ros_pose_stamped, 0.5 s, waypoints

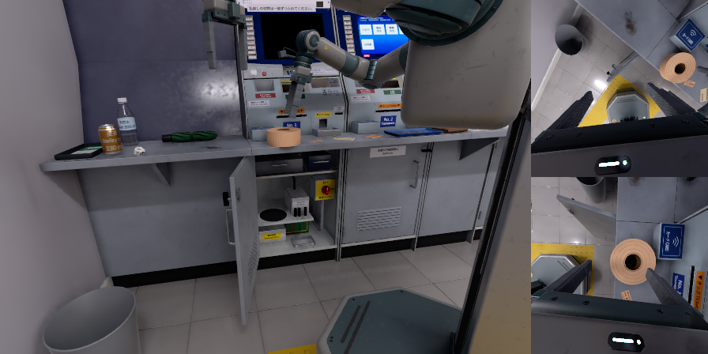R 568 -239 888, 21 16 -97, 63 -78 1, 128. L 627 23 1053, 0 0 -100, 0 -100 0, 128. Camera 23 676 986, 56 -76 -32, -81 -58 -4
right_pose: {position: {x: 0.5684, y: -0.2393, z: 0.8879}, orientation: {x: -0.934, y: -0.332, z: -0.125, w: 0.042}}
right_gripper: {position: 0.1280}
left_pose: {position: {x: 0.6270, y: 0.0234, z: 1.0534}, orientation: {x: -1.000, y: 0.000, z: -0.001, w: 0.000}}
left_gripper: {position: 0.1280}

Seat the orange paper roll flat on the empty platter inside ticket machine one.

right_pose: {position: {x: 0.5769, y: -0.2324, z: 0.8499}, orientation: {x: -0.933, y: -0.335, z: -0.125, w: 0.046}}
right_gripper: {position: 0.0712}
